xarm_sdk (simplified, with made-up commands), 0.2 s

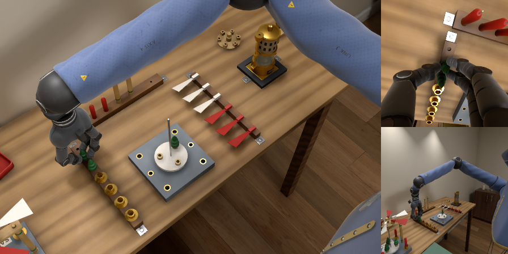R 810 223 905, 0 -5 -100, 2 -100 5, 9, tips 0 -18 177, 15 13 179, -15 13 178. Base. Camera 192 506 1972, 35 -42 -84, -76 -64 0
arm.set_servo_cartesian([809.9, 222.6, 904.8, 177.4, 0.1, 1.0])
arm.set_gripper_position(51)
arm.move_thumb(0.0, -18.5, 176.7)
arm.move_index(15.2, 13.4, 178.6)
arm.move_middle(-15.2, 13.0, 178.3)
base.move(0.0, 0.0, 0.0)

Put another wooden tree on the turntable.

arm.set_servo_cartesian([809.7, 222.4, 925.5, 177.4, 0.1, 2.0])
arm.set_gripper_position(0)
arm.move_thumb(0.0, -13.0, 174.9)
arm.move_index(15.2, 10.5, 176.8)
arm.move_middle(-15.2, 10.1, 176.6)
